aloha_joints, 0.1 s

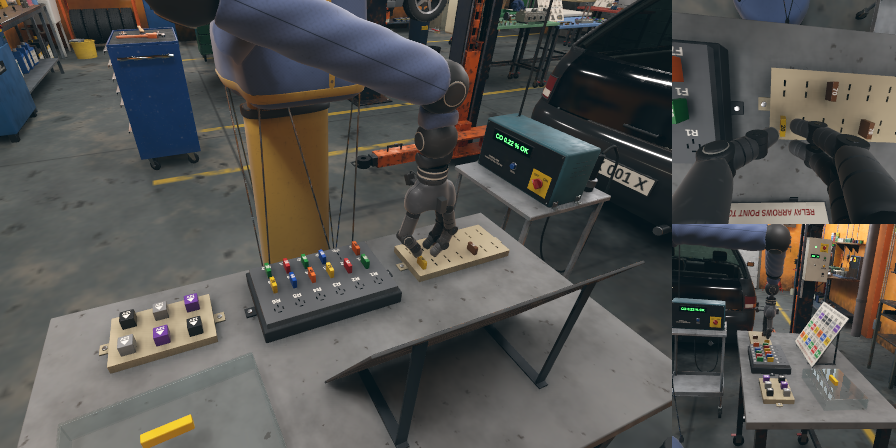R joints 94 15 -113 100 -64 -1 86, 701 60 77, 1 6 -100, 3 100 6, 13, tips 0 -19 177, 15 17 178, -15 17 178. Torso joints 828. Base. Camera 1257 -404 620, -75 33 -57, 40 92 0
[1.632, 0.260, -1.981, 1.752, -1.116, -0.017, 1.504, 0.09, 0.000, -0.019, 0.177, 0.015, 0.017, 0.178, -0.015, 0.017, 0.178, 0.828, 0.000, 0.000, 0.000]

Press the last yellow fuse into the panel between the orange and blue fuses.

[1.623, 0.257, -1.984, 1.745, -1.113, -0.024, 1.501, 0.09, 0.000, -0.019, 0.176, 0.015, 0.017, 0.178, -0.015, 0.017, 0.178, 0.828, 0.000, 0.000, 0.000]
